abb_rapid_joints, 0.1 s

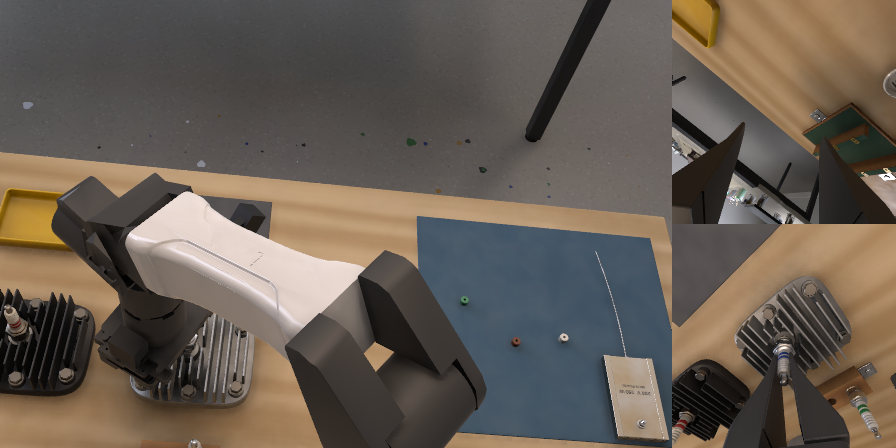R joints 54 -3 119 64 90 -102, 250 -112 71, 0 1 -100, -41 -91 -1, 11. L joints -17 -17 123 48 72 15, 328 316 120, 49 -17 -85, -36 85 -38, 75. Camera -124 -212 832, 57 -5 -82, 9 -99 12
T_ROB_R: MoveAbsJ [53.9,-3.0,118.7,63.9,89.9,-101.9], vmax, fine, tool0;
T_ROB_R: g_MoveTo 11.5;
T_ROB_L: MoveAbsJ [-17.1,-16.7,122.6,47.8,72.0,14.7], vmax, fine, tool0;
T_ROB_L: g_MoveTo 75.0;

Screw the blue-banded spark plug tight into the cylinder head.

T_ROB_R: MoveAbsJ [54.0,0.9,114.9,64.0,90.0,-79.2], vmax, fine, tool0;
T_ROB_R: g_MoveTo 7.9;
